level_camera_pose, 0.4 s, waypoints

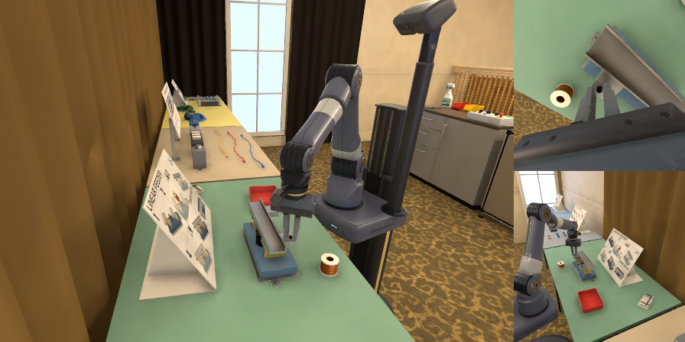R 102 466 689, 0 100 0, -94 0 35, 15. Base. Camera 586, 1 38 93, 100 -2 0
R525616422500600500406500535015 B500500500

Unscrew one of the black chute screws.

R525617422500600500401500517000
